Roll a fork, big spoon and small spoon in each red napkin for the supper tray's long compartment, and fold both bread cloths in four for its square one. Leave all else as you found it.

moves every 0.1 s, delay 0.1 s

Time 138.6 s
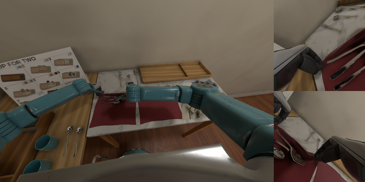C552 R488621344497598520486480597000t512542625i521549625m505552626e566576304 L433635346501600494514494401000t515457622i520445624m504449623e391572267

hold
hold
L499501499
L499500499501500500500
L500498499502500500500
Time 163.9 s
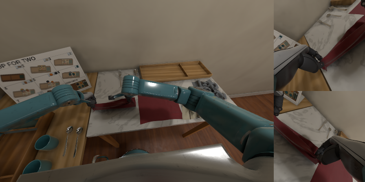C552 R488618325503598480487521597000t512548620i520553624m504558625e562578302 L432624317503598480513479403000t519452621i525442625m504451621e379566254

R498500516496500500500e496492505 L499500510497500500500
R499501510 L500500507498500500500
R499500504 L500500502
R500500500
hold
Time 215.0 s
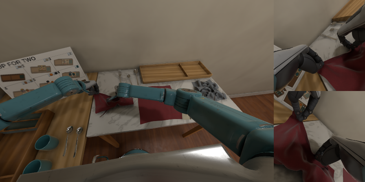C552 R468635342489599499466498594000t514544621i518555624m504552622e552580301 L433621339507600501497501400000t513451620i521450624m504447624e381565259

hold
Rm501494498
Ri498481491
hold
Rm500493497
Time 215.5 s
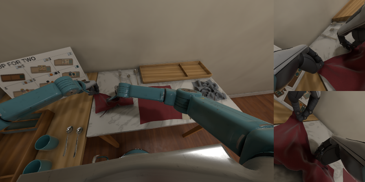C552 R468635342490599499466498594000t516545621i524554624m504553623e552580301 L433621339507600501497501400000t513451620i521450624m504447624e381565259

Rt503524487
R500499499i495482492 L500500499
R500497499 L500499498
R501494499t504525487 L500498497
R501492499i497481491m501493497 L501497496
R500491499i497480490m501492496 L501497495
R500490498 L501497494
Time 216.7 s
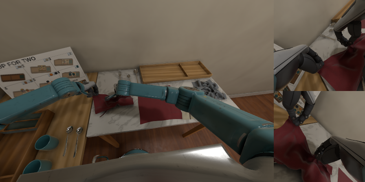C552 R468627340489599499466497594000t515546622i523554625m504553624e554578302 L434619335507600501497501400000t513451620i521450624m504447624e380564257

R500493494i496480490 L501498494
R501493494 L501498495
R501494495 L501498496
Rt504526486 L500499497
R500498499i497479490 L500500498
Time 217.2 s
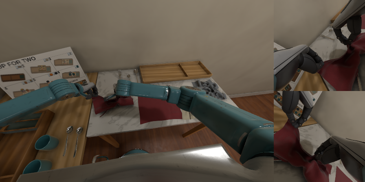C552 R469624337489599499466497594000t515546622i523554625m505553624e555578303 L434618332507600501497501400000t513451620i521450624m504447624e378563255

R500499499
Rm500490495
Ri499479489
hold
hold
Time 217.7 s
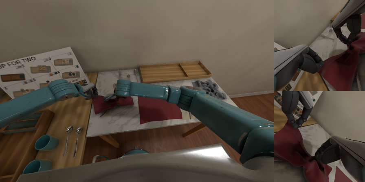C552 R469623336490599499466498594000t514546622i520554625m505553624e555578303 L434618331507600501497501400000t513451620i521450624m504447624e378563255

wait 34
R500499499 L500499499
R501497497 L500498497
R501496496 L500498495
R501495496 L500498494
R501494495 L500498494
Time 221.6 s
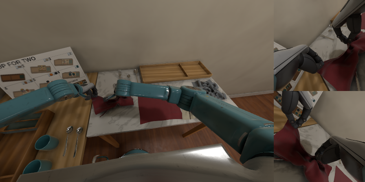C552 R469622335489599499466497594000t514546622i520554625m505553624e556578303 L434617330507600501497501400000t513451620i521450624m504447624e378563254

R502494495 L500498494
R502494495 L500498494
R502495494 L500497494
R501495494 L500497494
R501495494e502496502 L500498494
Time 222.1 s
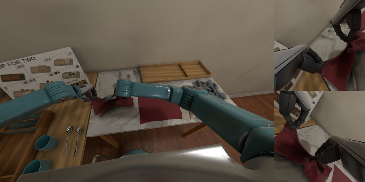C552 R470619333489599499466497594000t514546622i520554625m505553624e557578303 L434616327507600501497501400000t513451620i521450624m504447624e377562252

R501495494 L500499494
R501495494 L500499494
R501497495 L500498495
R501497497 L500498496
R501498498
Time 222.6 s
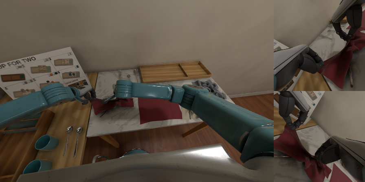C552 R470617330489599499466497594000t514546622i520554625m505553624e557577304 L434615324507600501497501400000t513451620i521450624m504447624e375561250

hold
hold
hold
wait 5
R500500499 L500500498
R501500497 L500500496
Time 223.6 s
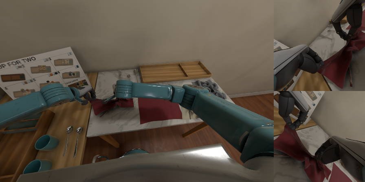C552 R471616329490599499466498594000t514546622i520554625m505553624e557577304 L434615324507600501497501400000t513451620i521450624m504447624e375561250

R501499494 L501499494
R502498492 L501499492
R503498490 L501499489
R503498489 L501499487
R502497488 L502499487
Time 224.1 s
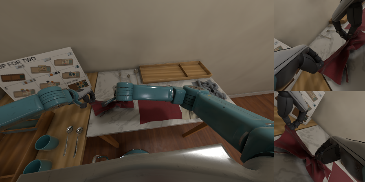C552 R472615325489599499466497594000t514546622i520554625m505553624e558578303 L435614319507600501497501400000t513451620i521450624m504447624e374561248

R502498488 L502499487
R503499488 L502500487
R503501489 L502501488
R502502489 L501503488
R502503488 L502504487
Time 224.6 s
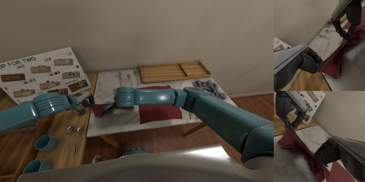C552 R473615319489599499466497594000t514546622i520554625m505553624e559579302 L436614313507600501497501400000t513451620i521450624m504447624e373560244

R502503488 L502505488
R502504489 L502505488
R502505489e501502499 L501505488
R502506489 L501506488e497497495
R502507490 L501508489
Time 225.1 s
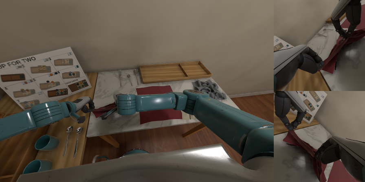C552 R474617313489599499466497594000t514546622i520554625m505553624e560581300 L437617306507600501497501400000t513451620i521450624m504447624e372560241

R502508490 L502508490
R501508490 L501509490
R501509491 L501508491
R501508491 L501508492
R502507493 L501507493
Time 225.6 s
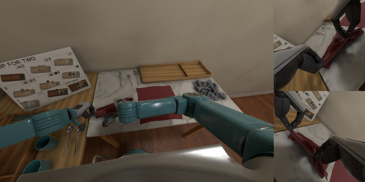C552 R475622307490599499466498594000t514546622i520554625m505553624e560584298 L438622300507600501497501400000t513451620i521450624m504447624e371561238

R501505495 L501505495
R500503497 L500503496
R500501498
L500501500
hold
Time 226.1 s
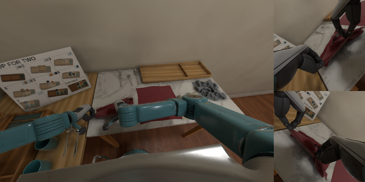C552 R475623306490599499466498594000t514546622i520554625m505553624e560585297 L438623299507600501497501400000t513451620i521450624m504447624e371561237

L500500500
hold
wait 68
R500501499 L500501499
R500502498 L501501498
R501503497 L501502495
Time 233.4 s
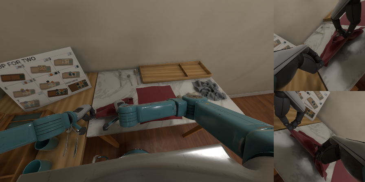C552 R475623305490599499466498594000t514546622i520554625m505553624e560585297 L438623298507600501497501400000t513451620i521450624m504447624e371561237

R502503495 L501503493
R502504494 L501504491
R501505493 L501504491
R502506493 L501505490
R502506492 L501505490
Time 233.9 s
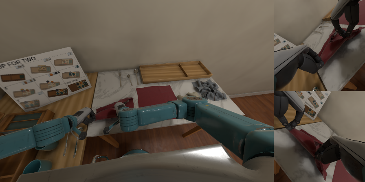C552 R476625302489599499466498594000t514546622i520554625m505553624e561587296 L439625294507600501497501400000t513451620i521450624m504447624e371561235

R502506493 L501505490
R502505493 L501505490
R502506493 L501506491
R501506493e501501499 L501506491
R501506493 L501506491t506478488
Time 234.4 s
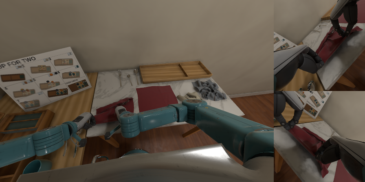C552 R477629299490599499466498594000t514546622i520554625m505553624e562589294 L439628289507600501497501400000t513451620i521450624m504446624e371562232

R501506494 L501506491
R502505494 L501506491
R502504495 L501504493i498518491
R501503497 L501503495
R500503498 L500502497t506478488m501510495
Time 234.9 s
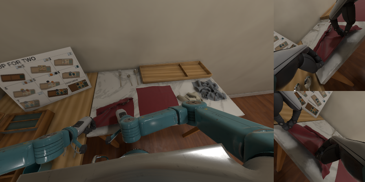C552 R478631295490599499466497594000t514546622i520554625m505553624e562590293 L440631285507600501496501400000t513451620i521450624m504446624e371563230

hold
hold
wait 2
R501503498 L500504499
R501506496 L500508498
R501505497 L500507498
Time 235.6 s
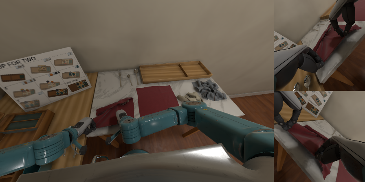C552 R478632295490599499466498594000t514546622i520554625m505553624e562591292 L440632284507600501497501400000t513450620i522451624m504446624e371563230

R500502499 L500504499
Rt504517492i499485493m499494497 L500502499t505487493i498510494m501506497
Rt502500499i500498498m499502499 Lt503504501i500498500m501498500
Rt501488502i501507500m499508501 L500500499t502516504i501489501m500493501
Rt502485502i502508500m500509501 L500500499t502518504i500490501m500492501
